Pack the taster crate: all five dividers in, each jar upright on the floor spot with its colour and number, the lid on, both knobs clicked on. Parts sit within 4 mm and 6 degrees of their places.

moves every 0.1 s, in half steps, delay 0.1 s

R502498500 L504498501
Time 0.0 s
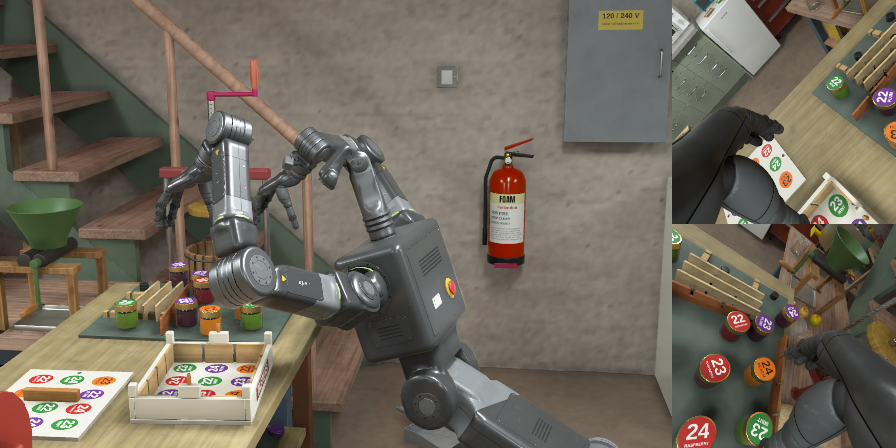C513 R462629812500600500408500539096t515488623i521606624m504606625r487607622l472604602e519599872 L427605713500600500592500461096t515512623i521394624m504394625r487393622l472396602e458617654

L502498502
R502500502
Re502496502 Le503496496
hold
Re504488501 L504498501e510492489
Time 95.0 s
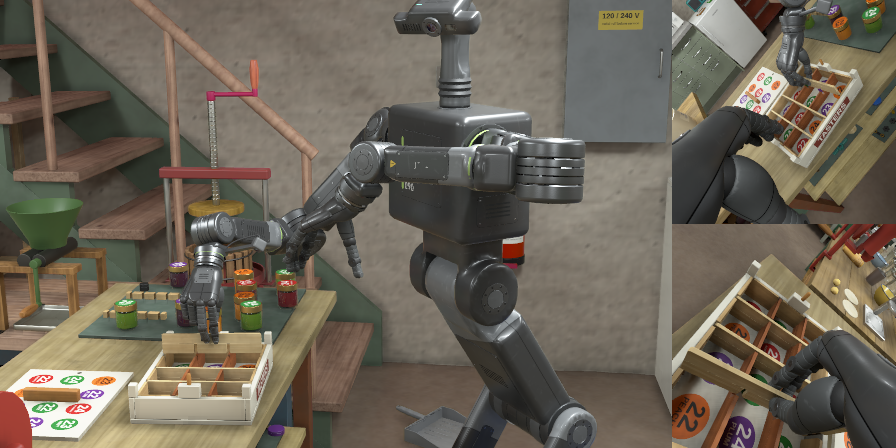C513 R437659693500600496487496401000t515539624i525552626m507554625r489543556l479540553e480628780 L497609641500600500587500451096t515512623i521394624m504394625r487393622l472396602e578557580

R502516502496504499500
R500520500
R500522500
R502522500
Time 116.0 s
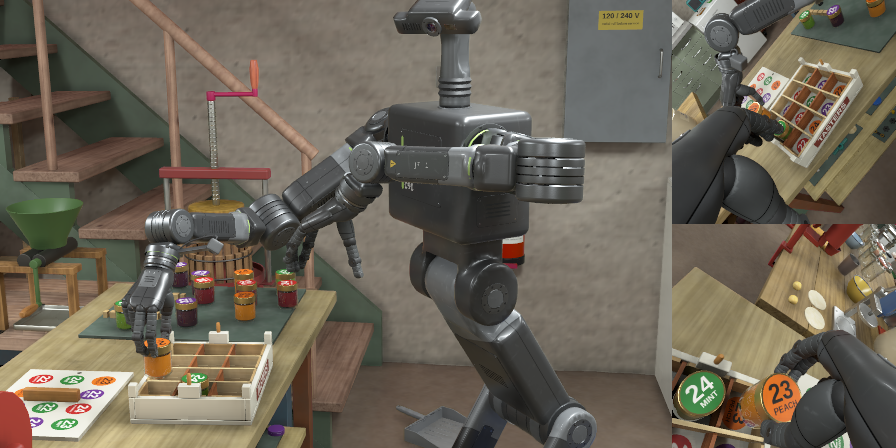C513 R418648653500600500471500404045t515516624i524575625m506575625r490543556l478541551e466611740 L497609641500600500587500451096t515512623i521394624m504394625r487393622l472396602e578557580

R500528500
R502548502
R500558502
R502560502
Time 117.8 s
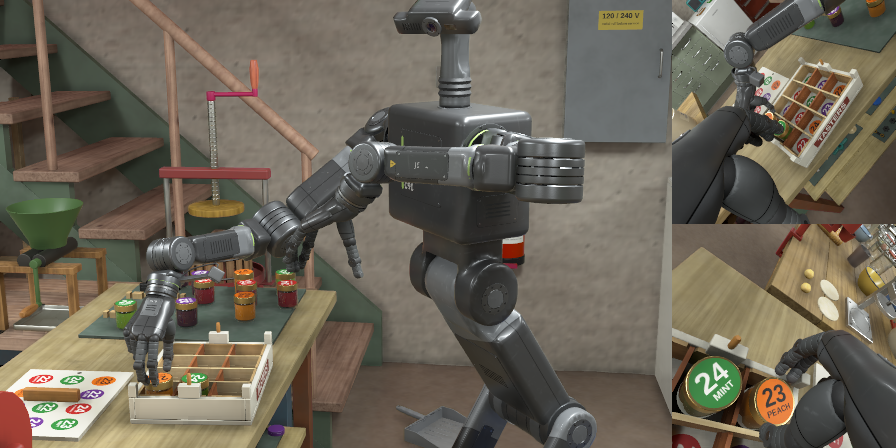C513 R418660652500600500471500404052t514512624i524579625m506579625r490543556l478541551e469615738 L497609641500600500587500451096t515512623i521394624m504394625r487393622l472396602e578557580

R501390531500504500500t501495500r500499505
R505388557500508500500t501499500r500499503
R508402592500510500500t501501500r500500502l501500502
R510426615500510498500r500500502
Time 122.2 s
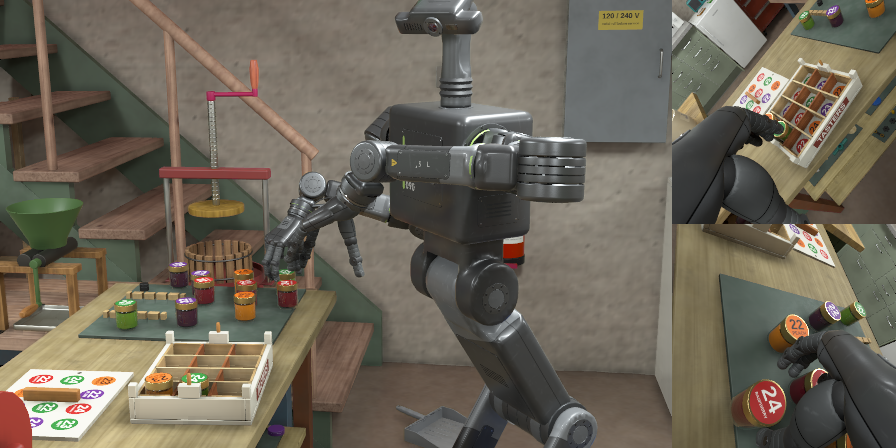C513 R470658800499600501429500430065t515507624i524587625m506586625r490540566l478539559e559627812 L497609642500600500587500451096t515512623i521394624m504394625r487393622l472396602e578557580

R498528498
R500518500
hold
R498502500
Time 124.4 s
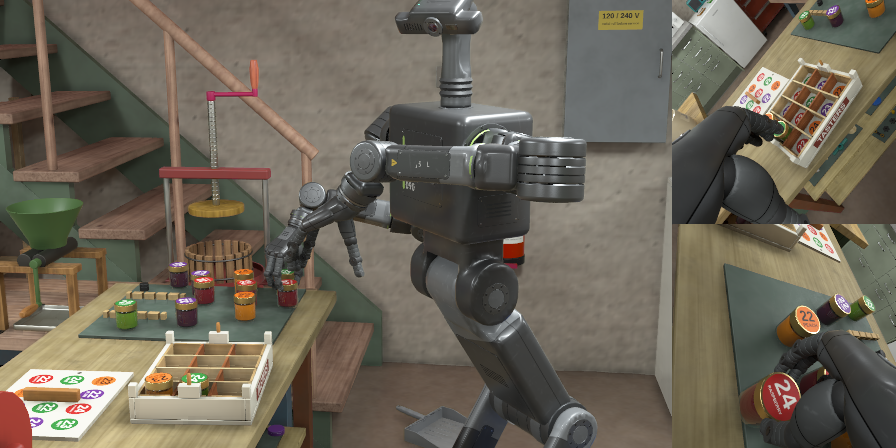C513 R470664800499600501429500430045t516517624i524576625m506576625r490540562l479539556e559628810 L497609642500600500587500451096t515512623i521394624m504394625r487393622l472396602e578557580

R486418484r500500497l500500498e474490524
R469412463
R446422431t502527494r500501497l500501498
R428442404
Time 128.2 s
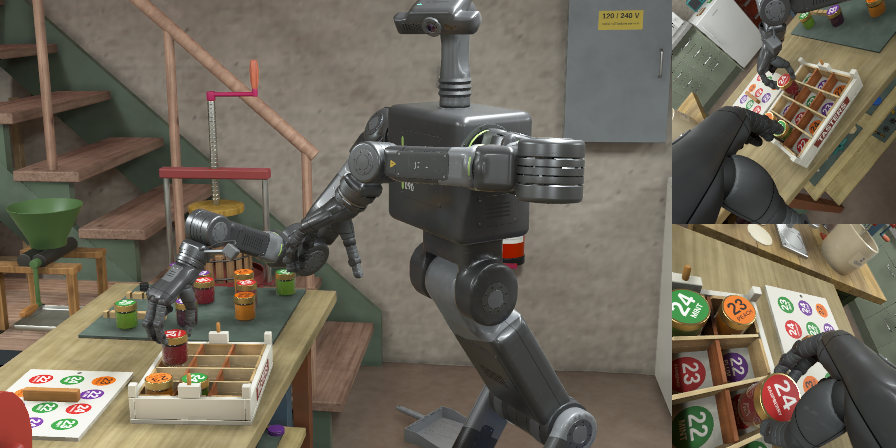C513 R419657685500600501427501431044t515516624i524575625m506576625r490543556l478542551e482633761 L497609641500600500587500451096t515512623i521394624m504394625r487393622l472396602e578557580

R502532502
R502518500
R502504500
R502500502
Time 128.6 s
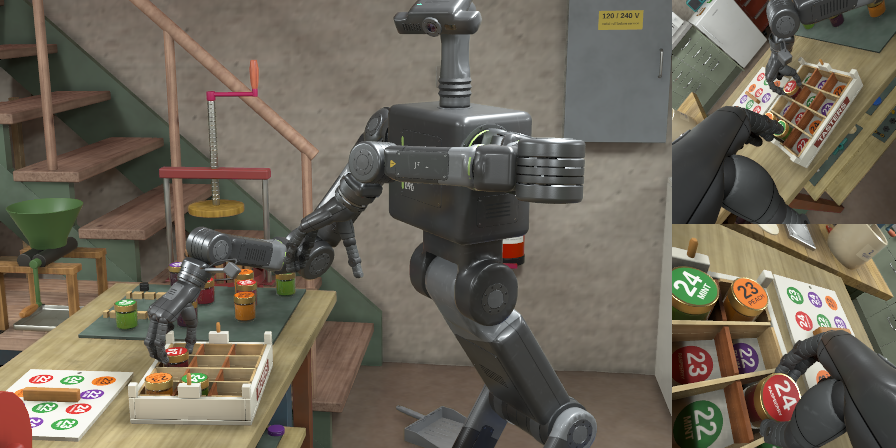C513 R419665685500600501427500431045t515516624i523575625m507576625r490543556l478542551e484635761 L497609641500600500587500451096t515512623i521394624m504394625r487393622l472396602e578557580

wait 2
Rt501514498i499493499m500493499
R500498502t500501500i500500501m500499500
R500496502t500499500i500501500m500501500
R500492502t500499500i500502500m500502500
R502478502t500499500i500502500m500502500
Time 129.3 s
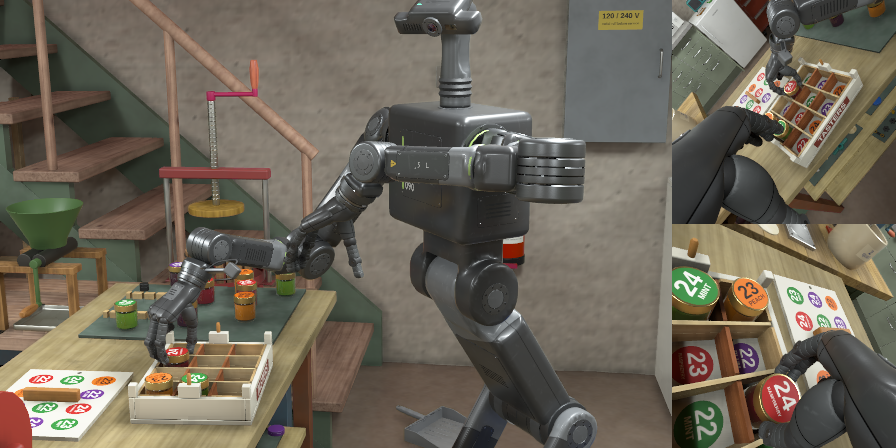C513 R420664685500600501427500431048t515514625i523576626m507577626r490543556l478542551e484635761 L497609641500600500587500451096t515512623i521394624m504394625r487393622l472396602e578557580

R499460504t500498500i500503500m500503500
R488446526500502500500t500493500i500508500m500508500r500499504l501498503
R473444556500506500500i500508500m500508500l500499503
R455456590500508500500r500498507l501498506
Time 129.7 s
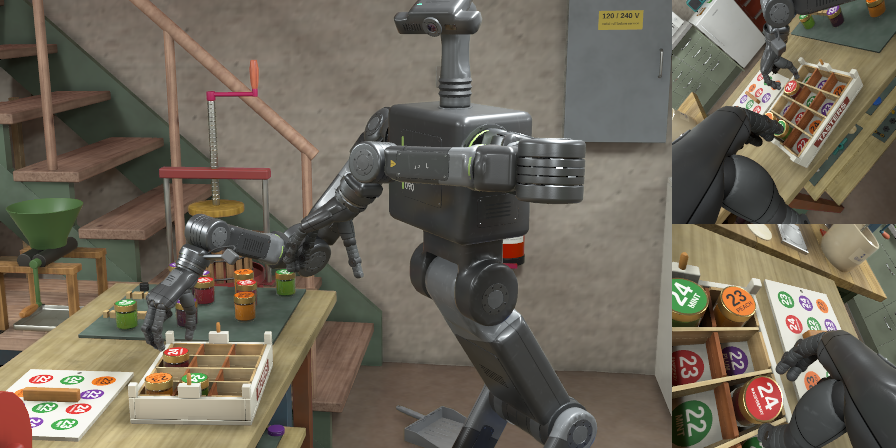C513 R418656689500600501427500432058t515510625i523582626m507583626r490542558l478541552e482633762 L497609641500600500587500451096t515512623i521394624m504394625r487393622l472396602e578557580

R442476614500508500500l500499503
R435490630500510500500r500500504
R435496630500512500500t500501500r500500502l500500502
R435498630500512500500t500501500r500500502
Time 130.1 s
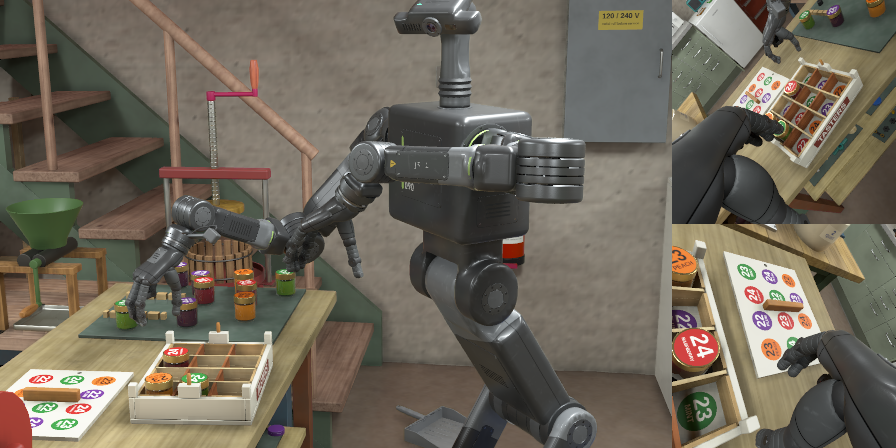C513 R406652711500600501422500437065t515506625i523586626m507586626r490541563l478540556e479630774 L497609642500600500587500451096t515512623i521394624m504394625r487393622l472396602e578557580

R435498630500512500500
R435498628500512500500r500500502l501500502
R436498626500512500500r500499501
R436498624500510500500
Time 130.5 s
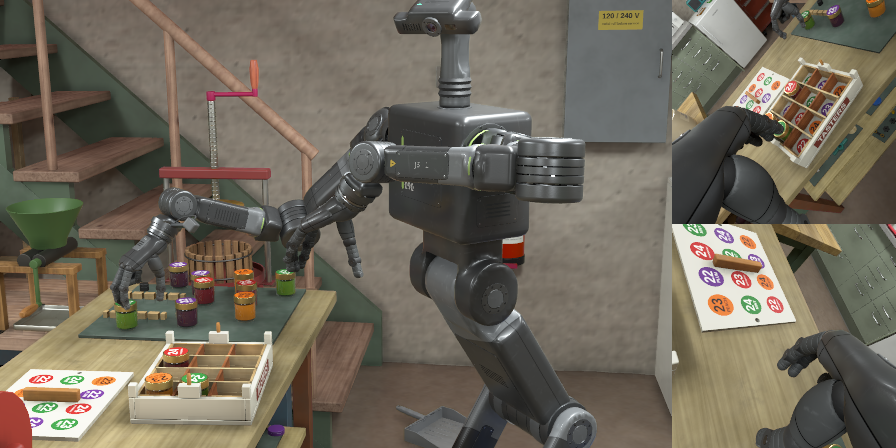C513 R392652738500600501417501444064t515507625i523586626m507586626r490541566l478540558e478625786 L497609642500600500587500451096t515512623i521394624m504394625r487393622l472396602e578557580

R441500616500510500500l500499501
R450504601500508502500
R459510583500506502500
R471516556500506500500
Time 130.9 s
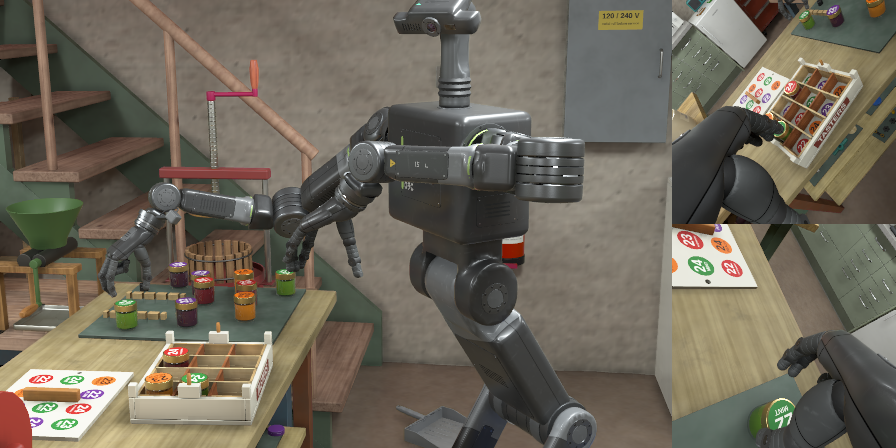C513 R381653760500600500414500449064t515507625i523586626m507586626r490540566l478539560e474618792 L496609642500600500587500451096t515512623i521394624m504394625r487393622l472396602e578557580

R482518536
R494512515
hold
hold
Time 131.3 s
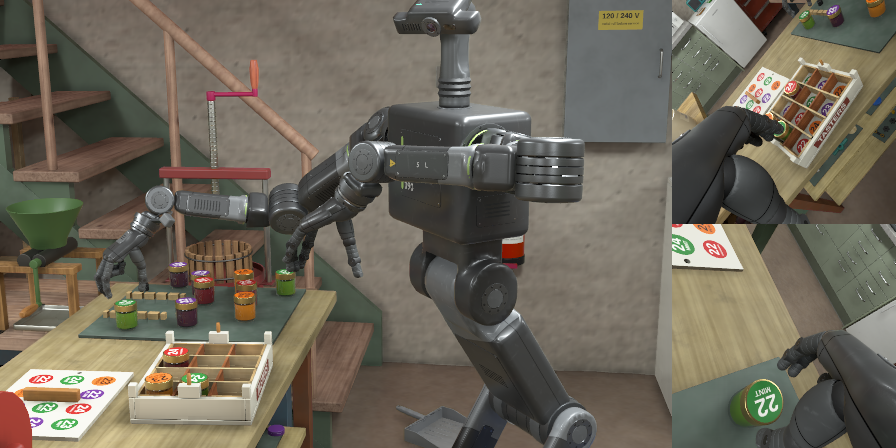C513 R377656767501600500413501451064t515507625i523586626m507586626r490540566l478539560e473616792 L496609642500600500587500451096t515512623i521394624m504394625r487393622l472396602e578557580

R504498499
hold
R502504500
R502514500
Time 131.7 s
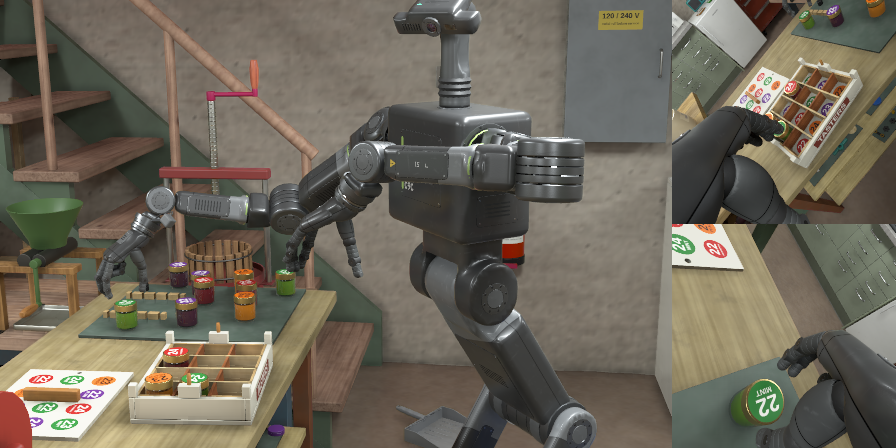C513 R377657767501600500413500451064t515507625i523586626m507586626r490540566l478539560e473616792 L496609642500600500587500451096t515512623i521394624m504394625r487393622l472396602e578557580

R502526498
R502534498
R502530498
R502522498
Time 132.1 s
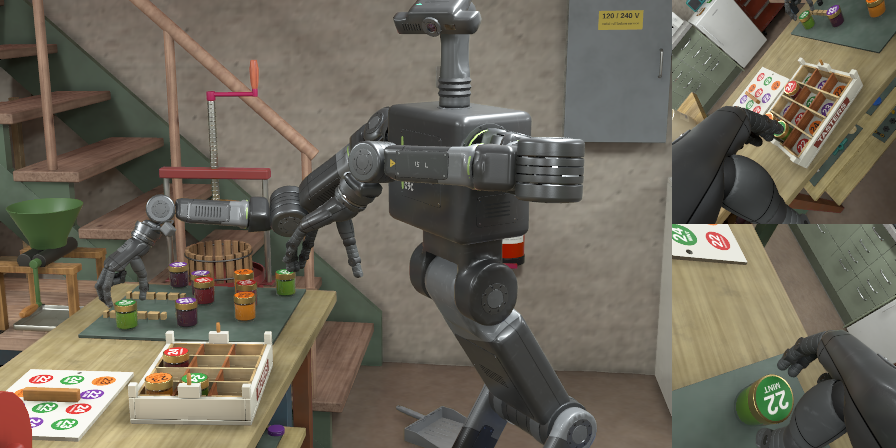C513 R377663767501600500413501451064t515507625i523586626m507586626r490540566l478539560e473617791 L496609642500600500587500451096t515512623i521394624m504394625r487393622l472396602e578557580

R502512498
R502504500
hold
hold
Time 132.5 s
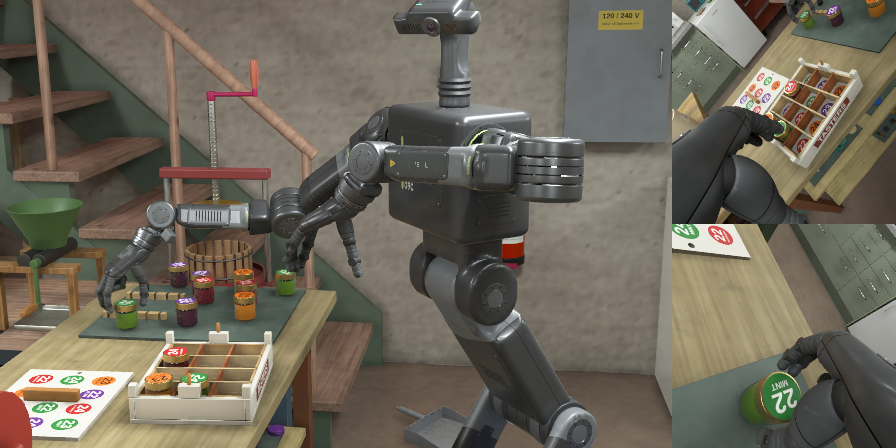C513 R377665767501600500413501451064t515507625i523586626m507586626r490540566l478539560e473618790 L496609642500600500587500451096t515512623i521394624m504394625r487393622l472396602e578557580

hold
hold
R502496498
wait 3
Rt500504500i500497500m500495500
hold
Rt500504500m500495500
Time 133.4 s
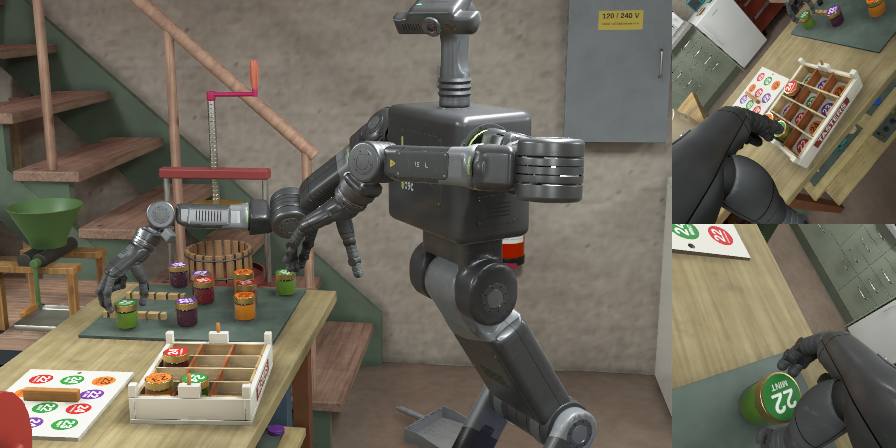C513 R377665766501600500413501451061t515509625i523585626m507584626r490540566l478539560e473618790 L496609642500600500587500451096t515512623i521394624m504394625r487393622l472396602e578557580

Rt500504500i500496500m500494500
Rt500504500m500494500
Rt500504500i500496500m500494500
Rt500504500i500495500m500499500
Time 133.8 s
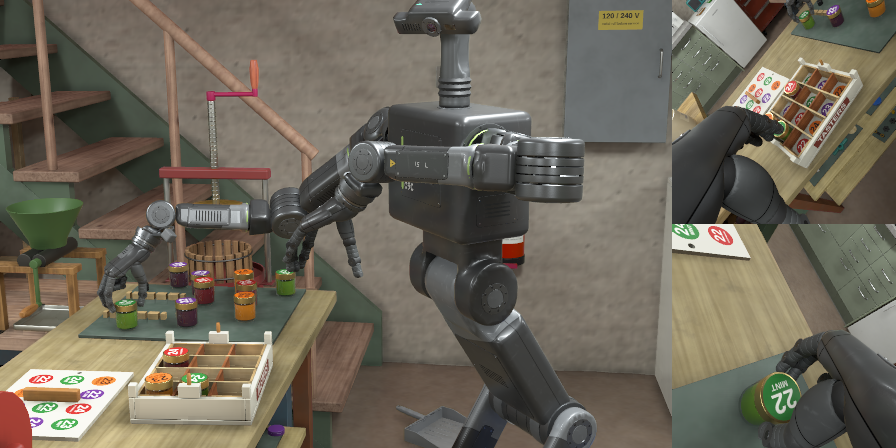C513 R377665766501600500413501451051t515513625i523580626m507578626r490540566l478539560e473618790 L496609642500600500587500451096t515512623i521394624m504394625r487393622l472396602e578557580

R502496500t500499500i500495500
Ri500494499m500500499
Rt500501499i500498499m500498499
Rt500513498i500495499m499493498r500501499l501501499
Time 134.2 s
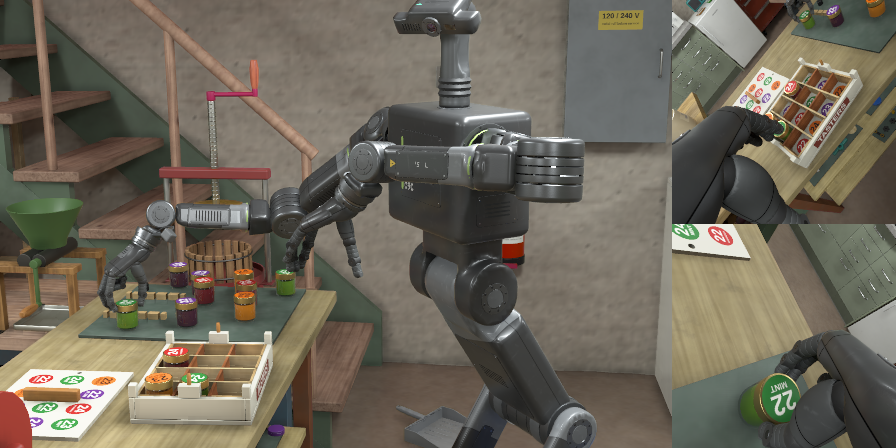C513 R377665766501600500413501451049t515512625i523576626m507577625r490540566l478539560e473618790 L496609642500600500587500451096t515512623i521394624m504394625r487393622l472396602e578557580

Rt501523496i499492498m499489497r500500497l501500497
Rt502528495i499488498m499487497
Ri499487498r500500497l501500497
R502486500i499486498m500486497r500500497l501501497
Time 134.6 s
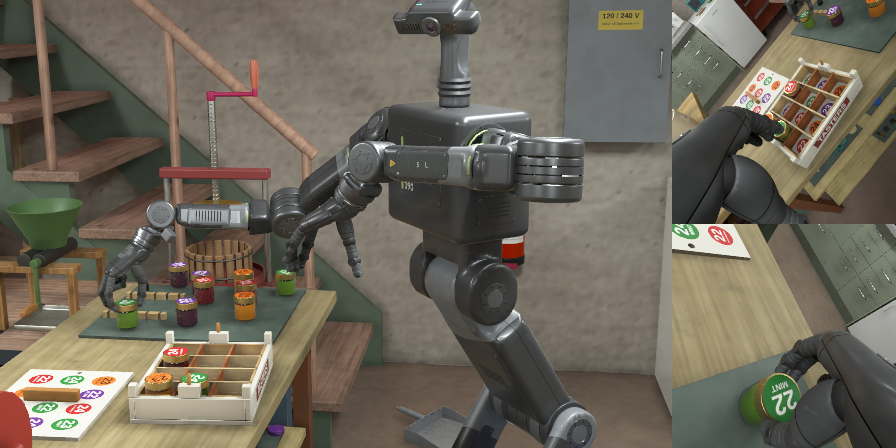C513 R377665766501600500413501451045t515516624i523576625m506576625r490540563l479539557e473618790 L496609642500600500587500451096t515512623i521394624m504394625r487393622l472396602e578557580

R502470500t502526494m500486496
R505448495500498500500r500500497l500500498
R510426487500496500500r500501497l500500498
R523416469500492500500
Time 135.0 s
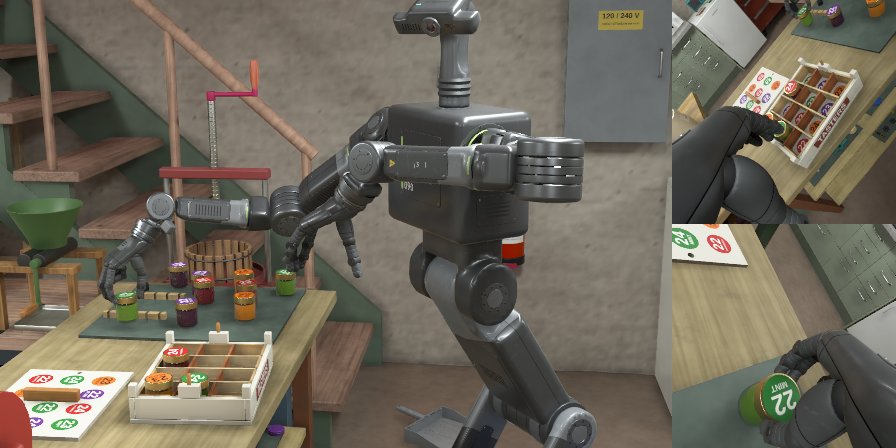C513 R378658766501600500413501450045t515516624i524575626m506576625r490540560l479540554e473617792 L496609642500600500587500451096t515512623i521394624m504394625r487393622l472396602e578557580

R543416444500490500500r500501497l500501498
R561434419500486500500
R572456402500486500500
R577476395500486500500r500501499l500501499
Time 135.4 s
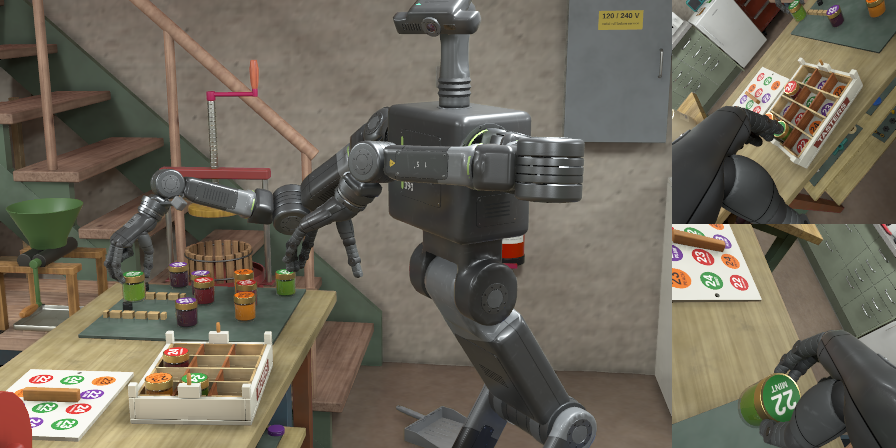C513 R387644753500600501418500443045t515516624i524575626m506575625r490541557l478541552e474617794 L496609642500600500587500451096t515512623i521394624m504394625r487393622l472396602e578557580

R578490393500484500500e516532474
R578496393498484498500
R577498395498484498500r500502499
R577496395500484500500
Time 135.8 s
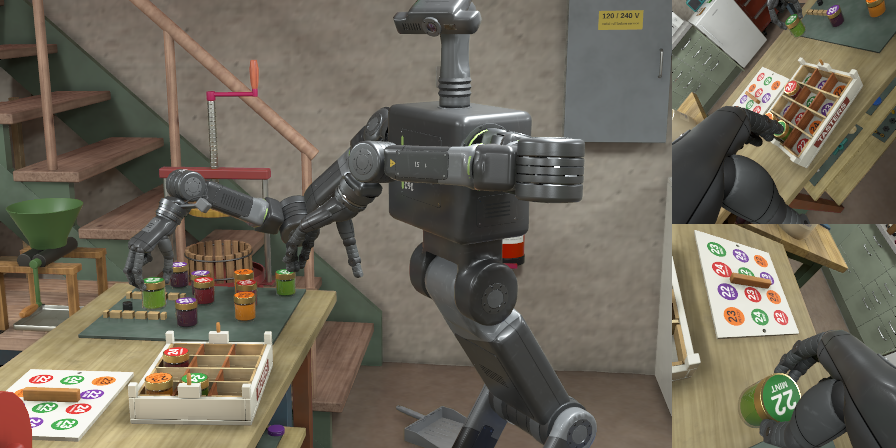C513 R402642731500600500424501435045t515516624i524575626m506575625r490542556l478541551e478623790 L496609642500600500587500451096t515512623i521394624m504394625r487393622l472396602e578557580

R577498395500484500500
R577498395500486500500
R577498395498486500500
R575498396498486500500
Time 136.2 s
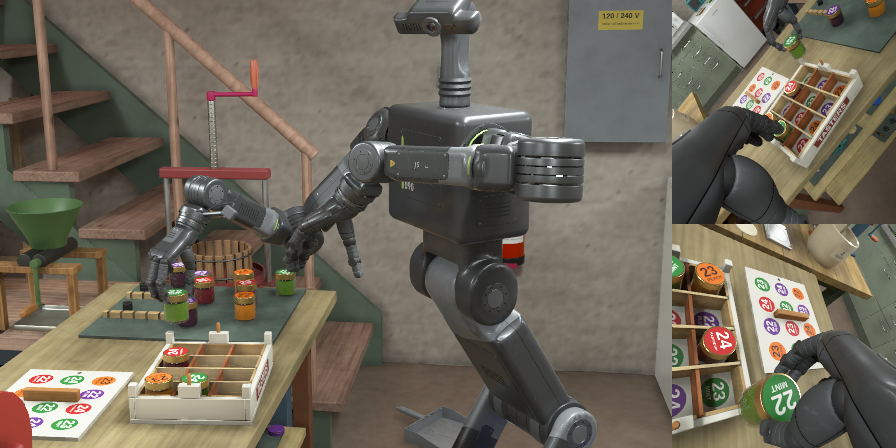C513 R418642710500600501431501427045t515516624i524575626m506575625r490543556l478541551e479628781 L497609642500600500587500451096t515512623i521394624m504394625r487393622l472396602e578557580

R572500402498486498500
R564502415500488500500
R553508431500492500500
R538516449500494500500
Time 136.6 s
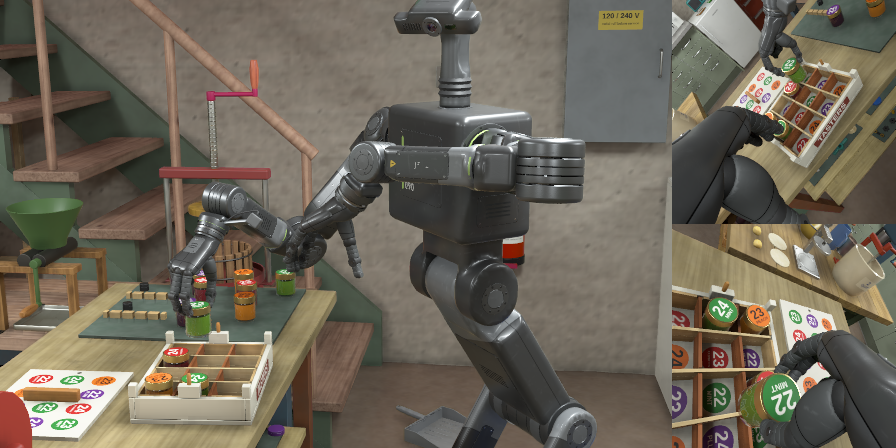C513 R432643690500600501438501421045t515516624i524575626m506575625r490543556l478541551e480631770 L497609641500600500587500451096t515512623i521394624m504394625r487393622l472396602e578557580

R523522471
R512520488498498500500
hold
hold
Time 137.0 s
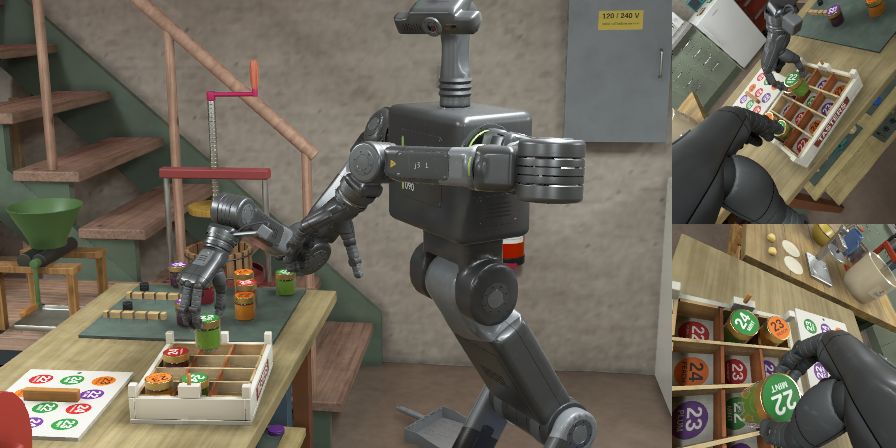C513 R436647684500600500440500420045t515516624i524575626m506575625r490543556l478541551e482633766 L497609641500600500587500451096t515512623i521394624m504394625r487393622l472396602e578557580

hold
hold
hold
R499498504
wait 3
R500512502
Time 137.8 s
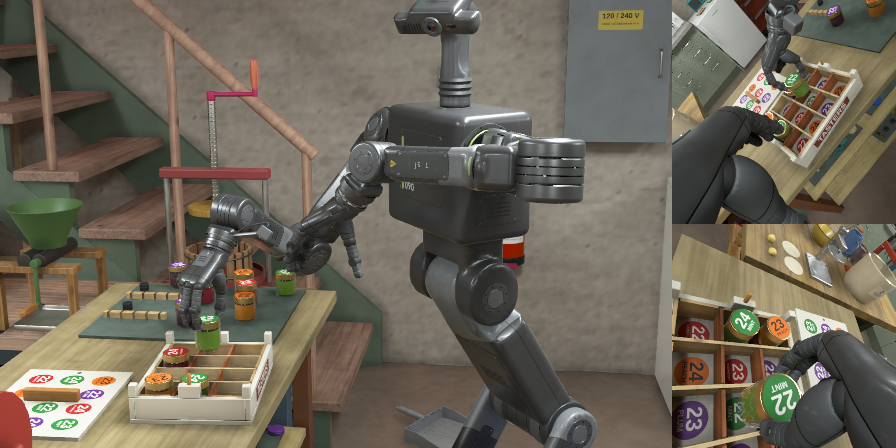C513 R436647684500600500440500420045t515516624i524575626m506575625r490543556l478541551e482633766 L497609641500600500587500451096t515512623i521394624m504394625r487393622l472396602e578557580

R500528500
R500548500
R502560502
R502560502
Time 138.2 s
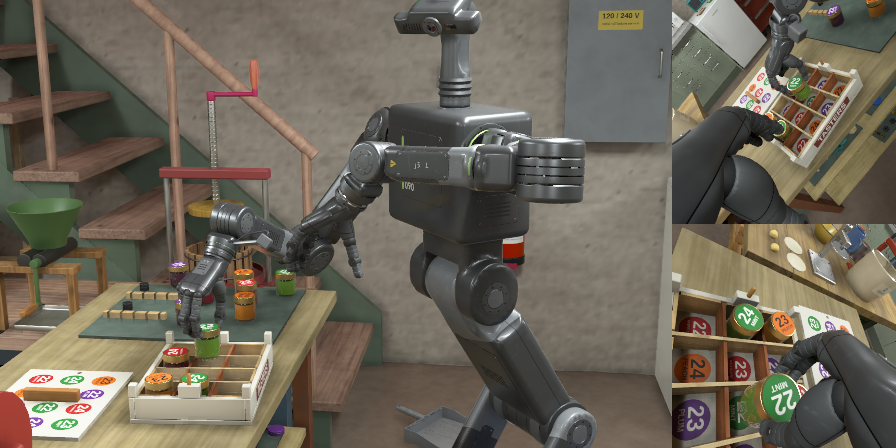C513 R436653684500600500440500420045t515516624i524575626m506575625r490543556l478541551e484635767 L497609641500600500587500451096t515512623i521394624m504394625r487393622l472396602e578557580

R502550502
R502532500
R502518502
R500504502
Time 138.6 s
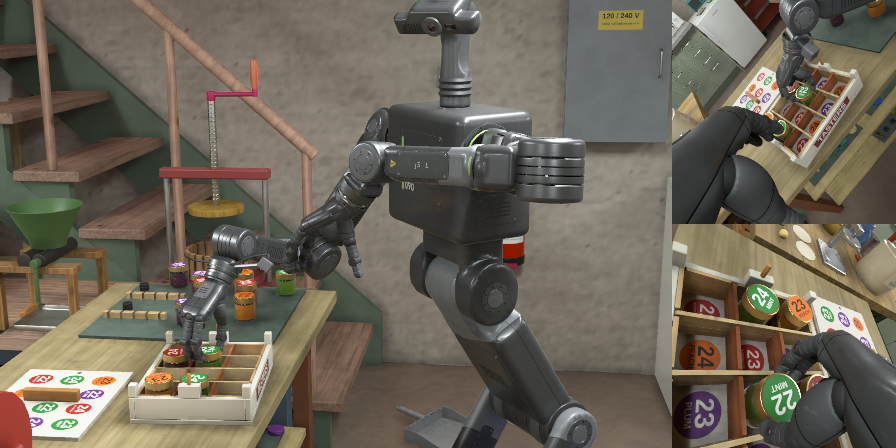C513 R436664684501600500440500420045t515516624i524575626m506575625r490543556l478541551e488637768 L497609641500600500587500451096t515512623i521394624m504394625r487393622l472396602e578557580

hold
R499500504502500500500
hold
hold
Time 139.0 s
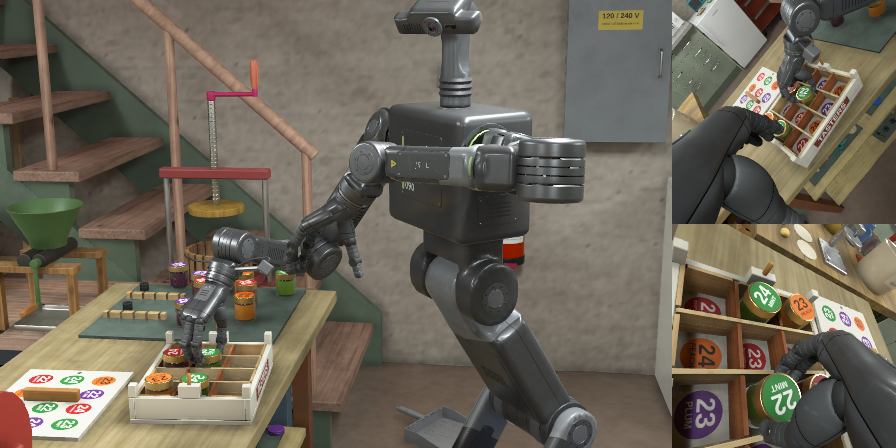C513 R436665684500600501440501420045t516516624i524575626m506575625r490543556l478541551e488637768 L497609641500600500587500451096t515512623i521394624m504394625r487393622l472396602e578557580

Rt500513498i499493499m500493498
Rt500501500i500500501m500500501
R500498502t500499500i500501500m500501500
R500494502t500499500i500502500m500502500
R502480502t500499500i500502500m500502500
R499464504t500498500i500503500m500503500
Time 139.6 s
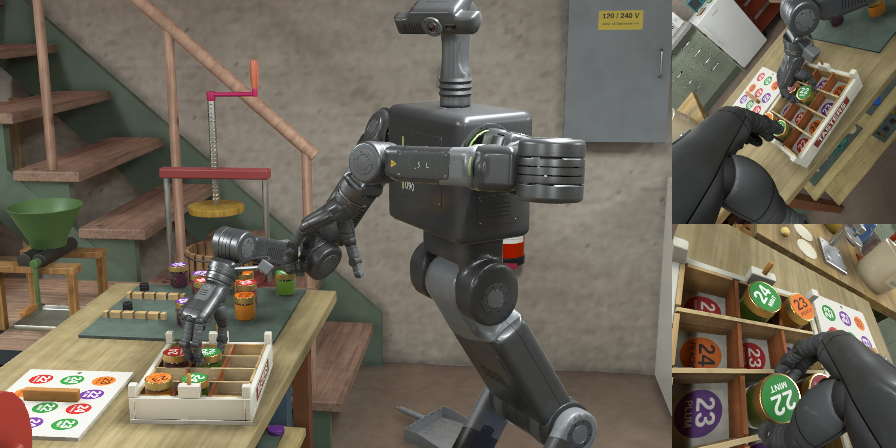C513 R436664684500600501440501420049t516513624i524577626m506578626r490543556l478541551e488637768 L497609641500600500587500451096t515512623i521394624m504394625r487393622l472396602e578557580

R495444517500508500500t500493500i500508500m500508500r500498504l500499501
R490436541500518500500i500508500m500508500r500499503l501498505
R480444578498528500500r500498507l500499504
R473464609500536500500t500499500r500500504l500499503e515502557
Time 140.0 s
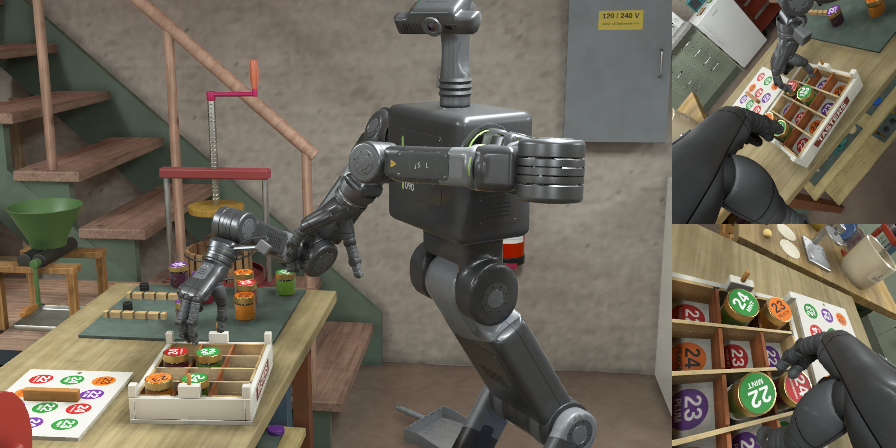C513 R434653690500600500434500425063t516507625i524585626m506585626r490542559l479540554e486635769 L497609641500600500587500451096t515512623i521394624m504394625r487393622l472396602e578557580

R474482628500540500500r499500504l500500502
R477492632500542500500r500500502
R483498635500546500500i500501499r500500502l501500502
R489500632500548500500r500500502
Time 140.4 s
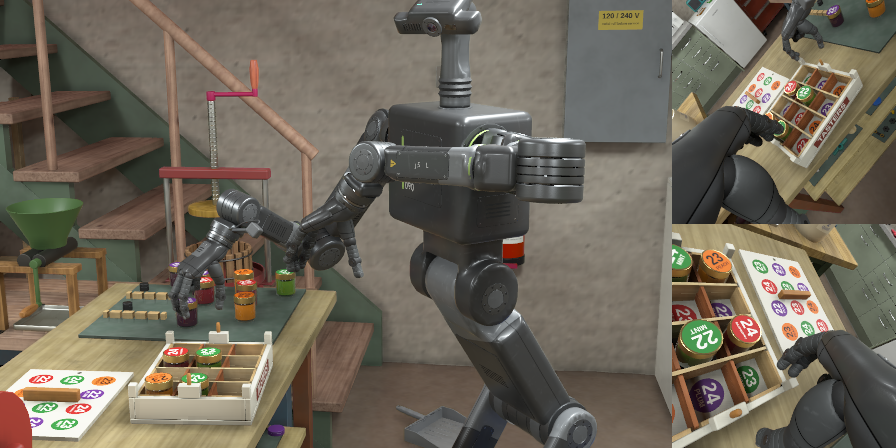C513 R429650715500600500415500447064t515507624i524586626m506586626r490541564l478540557e491636783 L497609642500600500587500451096t515512623i521394624m504394625r487393622l472396602e578557580

R495500633502548500500r500500502l500500502
R499498634502548500500r500499501l500500502
R506498632500548500500r500499501
R511500633500550500500
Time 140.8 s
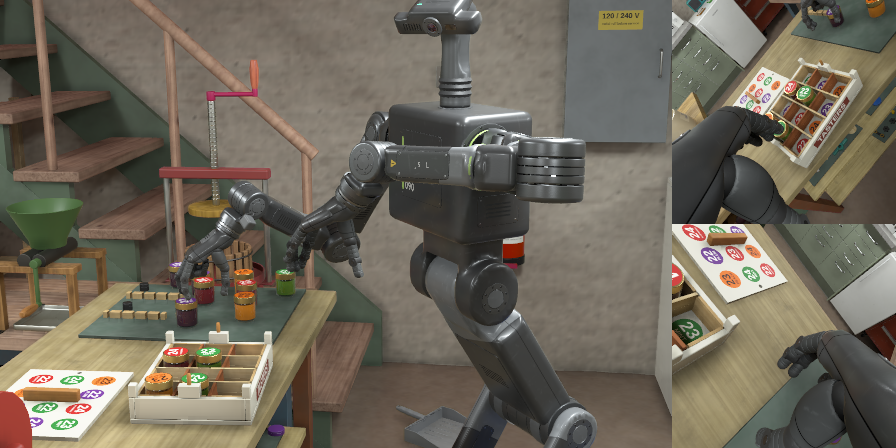C513 R428650743500600500402500479065t515507624i524587625m506586626r490541566l478539559e501635797 L497609642500600500587500451096t515512623i521394624m504394625r487393622l472396602e578557580

R520500631502548498500
R526500630502548498500
R531500628502546500500
R535502627500544500500
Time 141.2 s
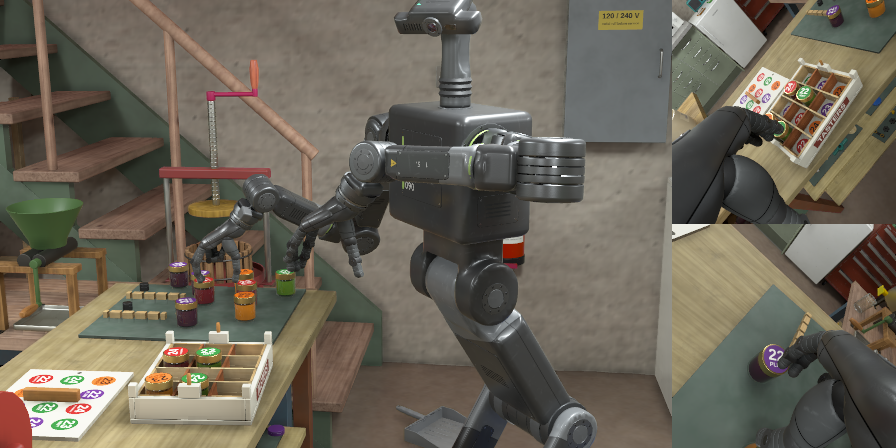C513 R433650770500600500401500514065t515507625i524587625m506586626r490540566l479539559e514634807 L497609642500600500587500451096t515512623i521394624m504394625r487393622l472396602e578557580

R538504619500542500500
R542508610502538498500
R538514591502530498500
R531520572500524498500
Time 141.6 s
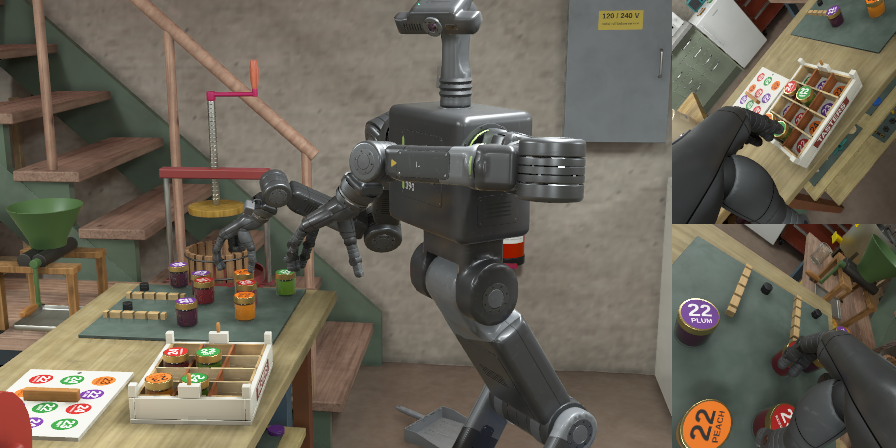C513 R441651794500600500409500541065t515507625i524587625m506586626r490540566l479539559e529633812 L497609642500600500587500451096t515512623i521394624m504394625r487393622l472396602e578557580

R521526546500518500500
R510528526502512500500
R504520511
hold
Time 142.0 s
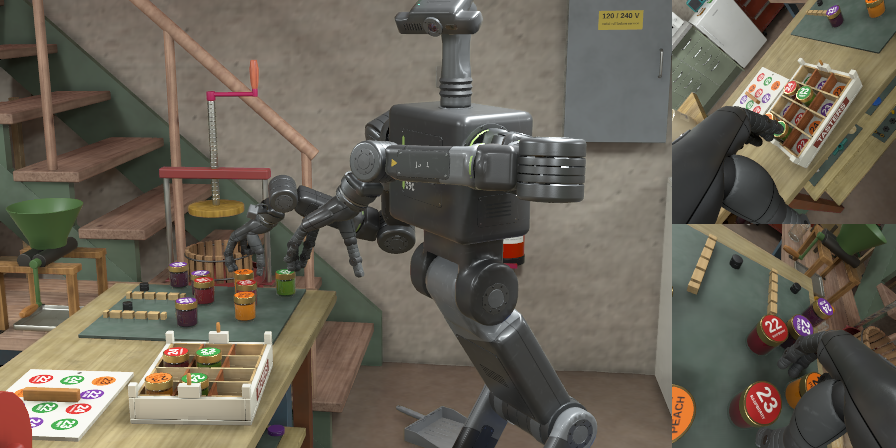C513 R445656803500600500414500551065t515507625i524587625m506586626r490540566l479539559e537634810 L497609642500600500587500451096t515512623i521394624m504394625r487393622l472396602e578557580

hold
R498498498
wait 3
R497500495
hold
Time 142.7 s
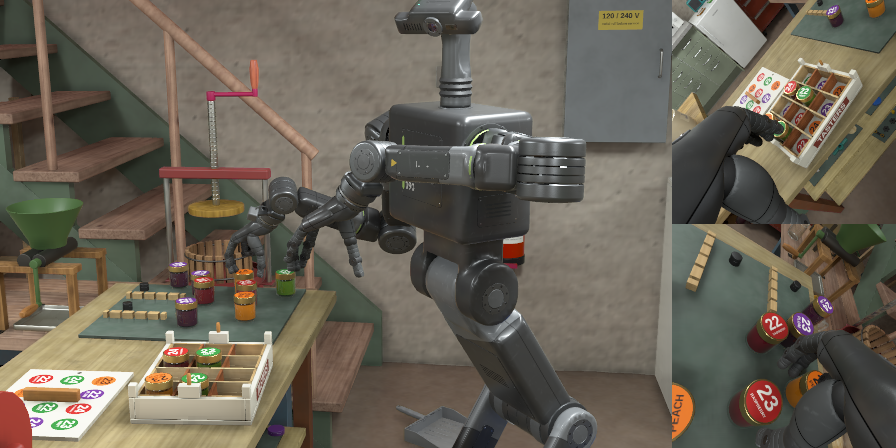C513 R445656803500600500414499551065t515507625i524587625m506586626r490540566l479539559e538634810 L497609642500600500587500451096t515512623i521394624m504394625r487393622l472396602e578557580

hold
hold
R498510498
R499522496
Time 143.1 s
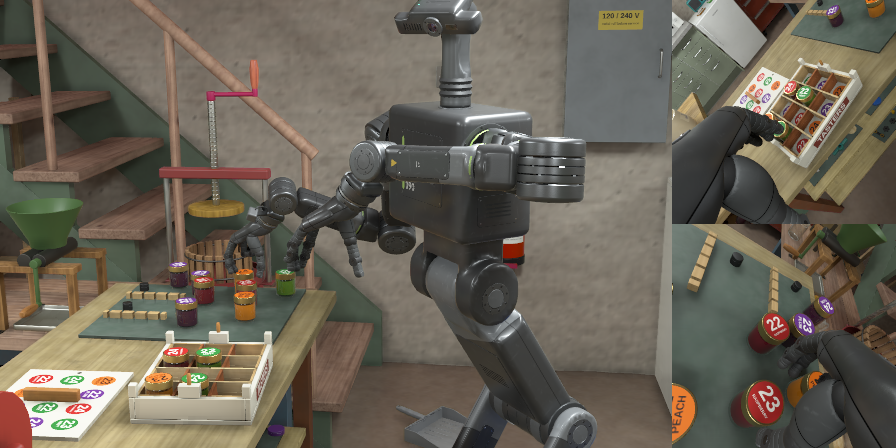C513 R444657802500600500414499551065t515507625i524587625m506586626r490540566l479539559e537634810 L497609642500600500587500451096t515512623i521394624m504394625r487393622l472396602e578557580

R498532498
R498534500
R500530498
R500520498
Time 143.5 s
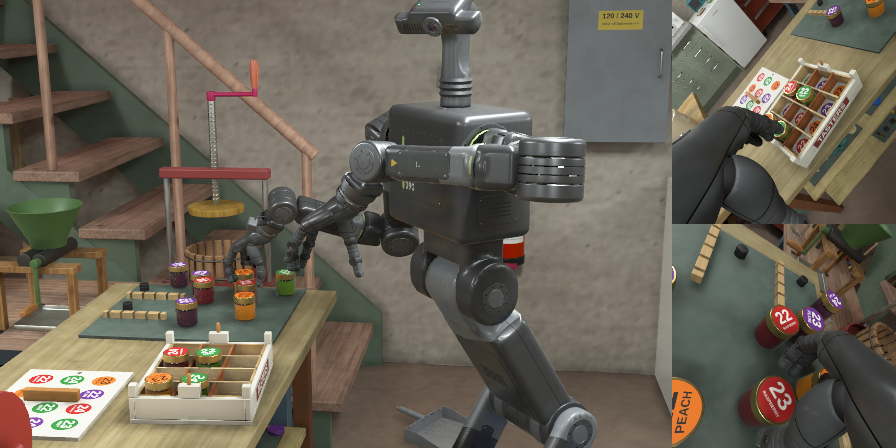C513 R444663802500600500414500551065t515507625i524587625m506586626r490540566l479539559e539635808 L497609642500600500587500451096t515512623i521394624m504394625r487393622l472396602e578557580

hold
hold
hold
Rt500505500i500494500m500495499
hold
